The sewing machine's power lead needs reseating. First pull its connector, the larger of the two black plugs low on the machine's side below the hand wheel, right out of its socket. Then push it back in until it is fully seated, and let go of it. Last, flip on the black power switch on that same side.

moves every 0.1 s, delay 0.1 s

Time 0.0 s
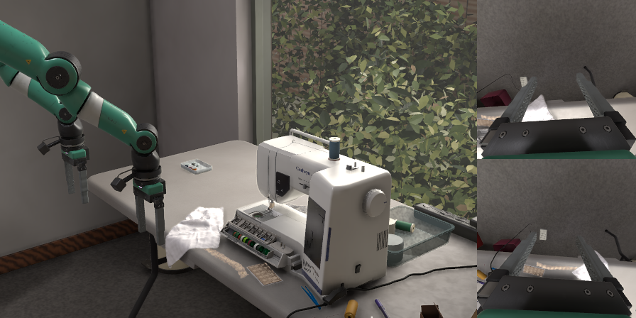C519 R447681617500600500440500580080e404577611 L387682681500600500440500580080e345576682

hold
B500497500
B501491500
B503481500
B505470500
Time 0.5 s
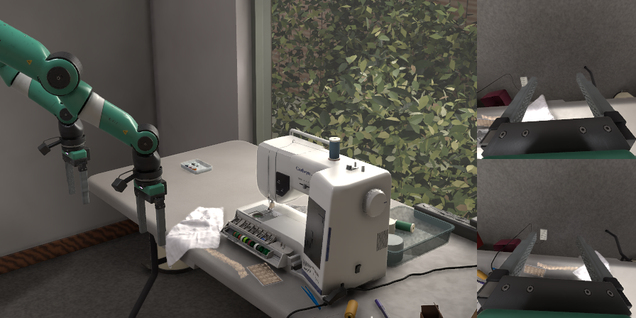C519 R449682614500600500440500580080e406577609 L389682679500600500440500580080e347576680

B506460500
B507452500
B507445500
B508438500
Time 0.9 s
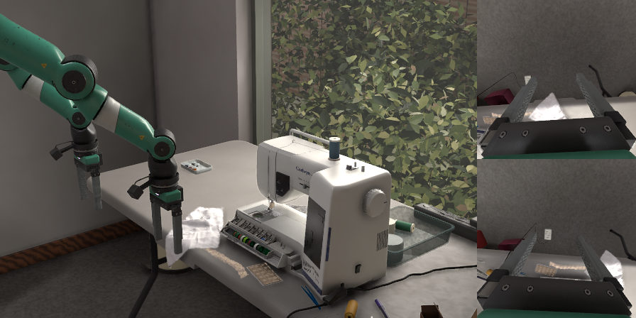C519 R462682601500600500440500580080e419577596 L402682666500600500440500580080e361576666

B509433500
B510430500
B511428500
B511427500
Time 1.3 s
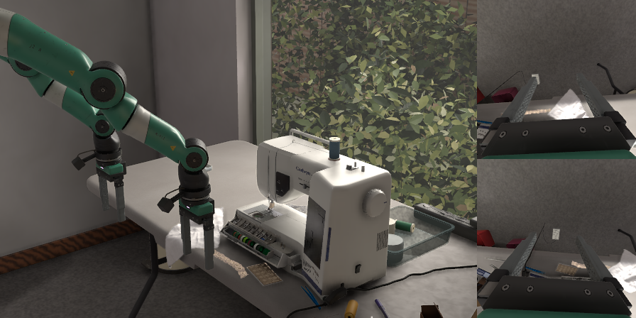C519 R482682581500600500440500580080e439577575 L422682645500600500440500580080e381576646

B510428500
B509430500
B509434500
B509438499
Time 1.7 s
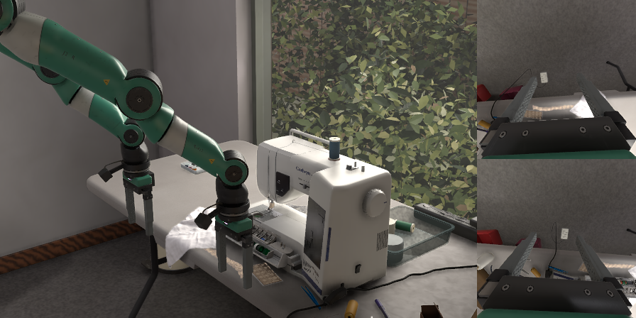C519 R503681560500600500440500580080e460577555 L443682625500600500440500580080e401576626

B508445499
B507452500
B506461500
B504470500
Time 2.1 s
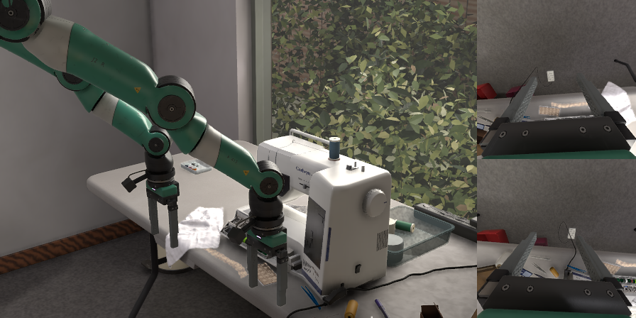C519 R518681546500600500440500580080e474577540 L458681610500600500440500580080e416576611

B503480500
B501490500
B501495503
B501491509
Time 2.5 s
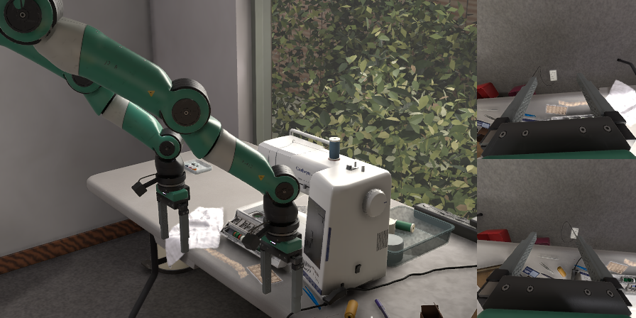C519 R521681542500600500440500580080e478577536 L461682606500600500440500580080e420576607

B503482517
B504472525
B506464533
B507456540
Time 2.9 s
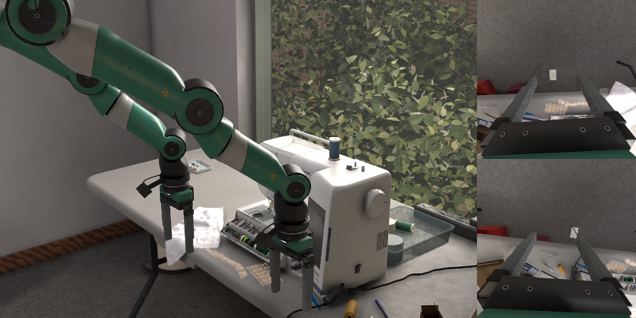C519 R530682544500600500435500576080e487577536 L466682604500600500435500576080e424576603

B509449547
B510442553
B512437558
B513433562
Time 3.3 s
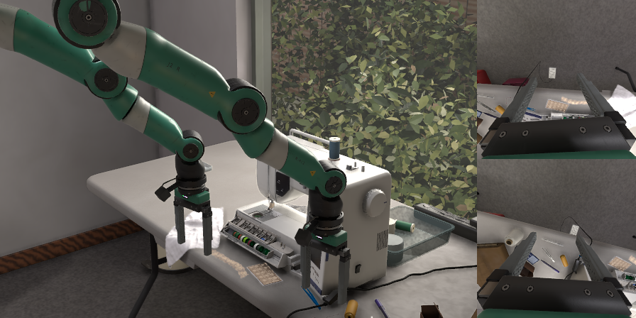C519 R549681550500600500424500565080e508577535 L477682600500600500424500566080e436576592

B514430566
B514428568
B515427569
B515426569
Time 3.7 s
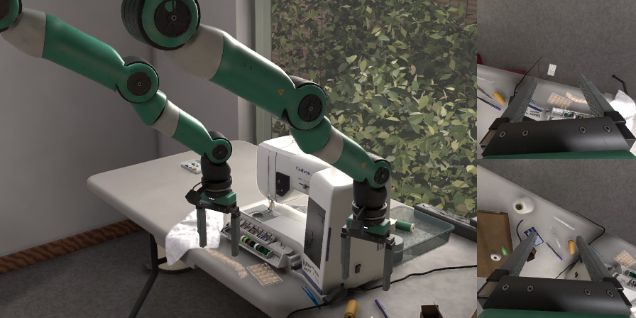C519 R573681562500600500413500550080e535577540 L492682598500600500413500550080e454576582

B515427568
B514429566
B513433563
B512437559
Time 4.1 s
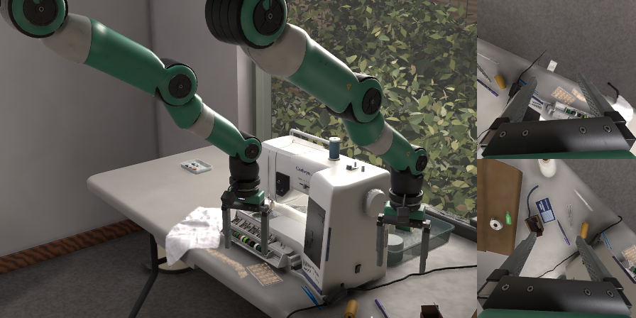C519 R594681578500600500406500533080e561577550 L508682598500600500406500533080e473576576

B511442554
B509448549
B508455542
B506463535
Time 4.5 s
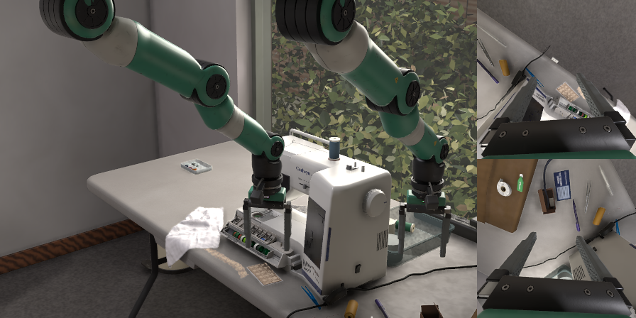C519 R607681593500600500402500519080e578577560 L519682601500600500402500519080e487576573

B505471527
B503479520
B502488511
hold
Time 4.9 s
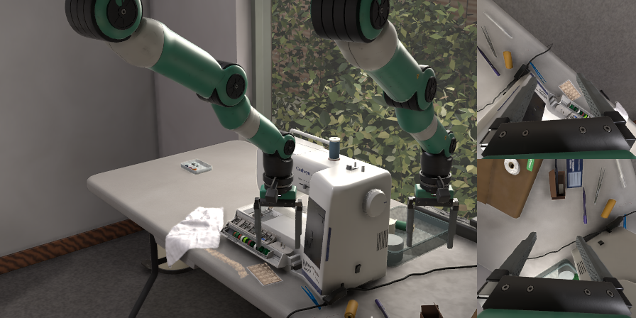C519 R612681600500600500401500513080e585577565 L524681602500600500401500513080e494576573

hold
hold
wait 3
R497503501501498500500
R492509504503495501500
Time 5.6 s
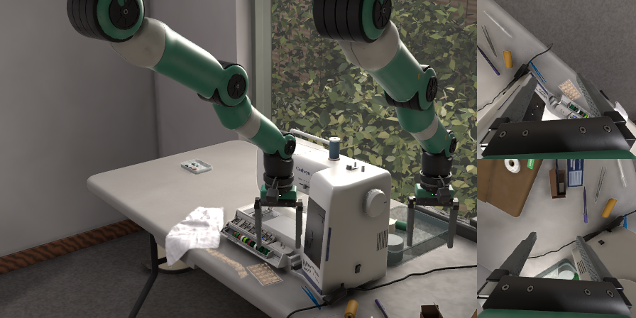C519 R612681600500600500401500513080e585577565 L524682602500600500401500513080e494576573

R485517506506491501500
R478524508509488501500e482529484
R470529509511484500500e477534479
R463531509514480500500
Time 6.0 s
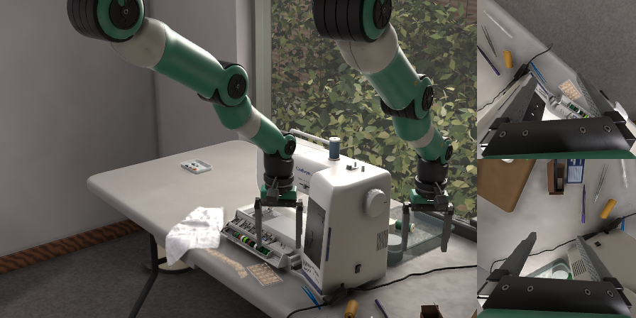C519 R607687602499600507400499503080e580585561 L524681602500600500401500513080e494576573

R457531506516477499500
R453528503518476498500
R449523498519475497500
R448516494519475496500
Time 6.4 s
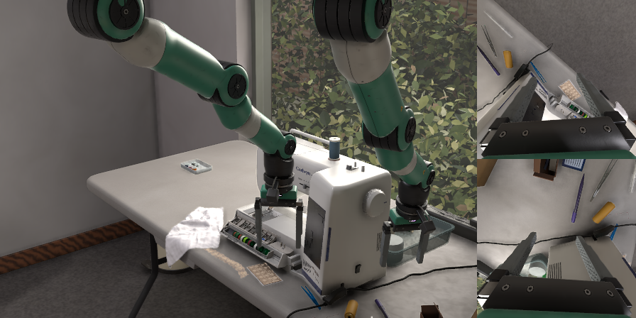C519 R593697604496597523403502477080e568599548 L524681602500600500401500513080e494576573

R449509490519476495500
R453502487518478495500
R457496485517481494500
R463492485515483494500
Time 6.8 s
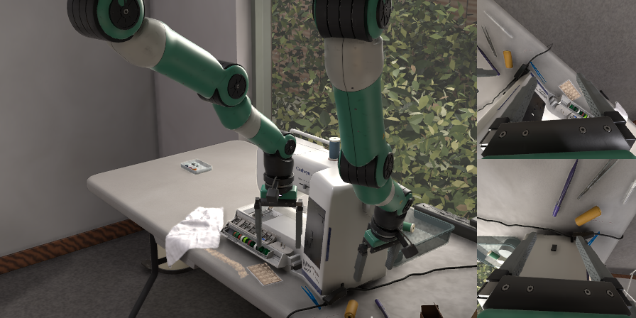C519 R576700600492591541413514453080e556608530 L524681602500600500401500513080e494576573

R469490486512486495500
R478491489509490496500
R486493492506494498500
hold
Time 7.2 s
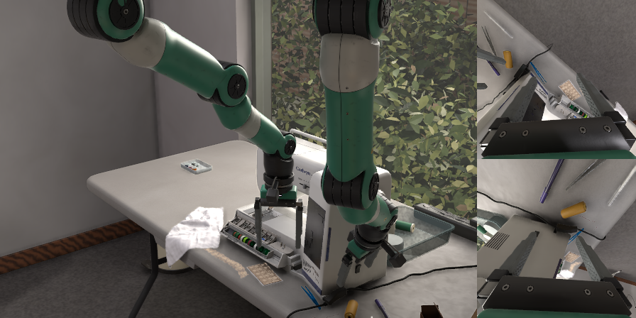C519 R566697596491585552422526443080e549609519 L524682602500600500401500513080e494576573

hold
hold
hold
R500502500 L500502500e500502500
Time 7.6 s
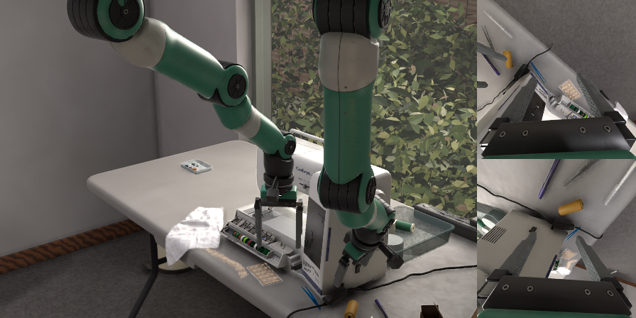C519 R565696595490584553423527443080e549609518 L524682602500600500401500513080e494576573

R500508500e500508500 L500508500e500508500
R500516500e500517500 L500517500e500517500
R500523500e500524500 L500523500e500523500
R500524500e500525499 L500524500e500524500
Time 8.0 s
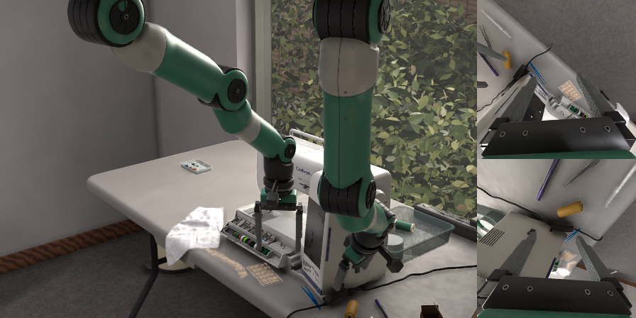C519 R565701595490584553423527443080e549614518 L524686602500600500401500513080e494580573

R500518500e500519499 L500518500e501518501
hold
hold
hold
